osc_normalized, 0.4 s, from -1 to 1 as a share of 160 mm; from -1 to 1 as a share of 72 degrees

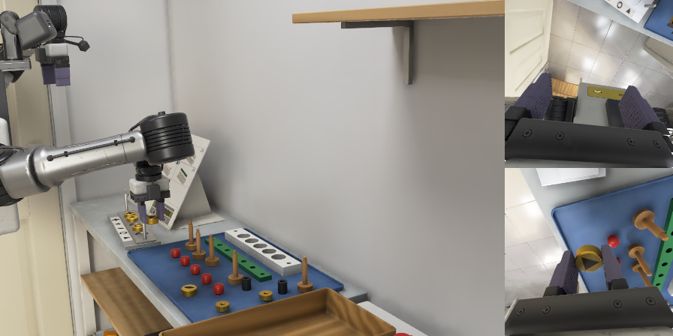R 417 -178 116, 0 -1 -100, 98 -21 0, 35. L 309 140 468, 0 0 -100, 0 -100 0, 94. Base. Camera -292 -1592 596, 58 78 -22, 80 -60 -3

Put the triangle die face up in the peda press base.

[0.140, 0.556, 0.090, -0.003, 0.001, -0.030, 1.00, 0.000, 0.000, 0.000, 0.000, 0.000, 0.000, -1.00, 0.000, 0.000, 0.000]
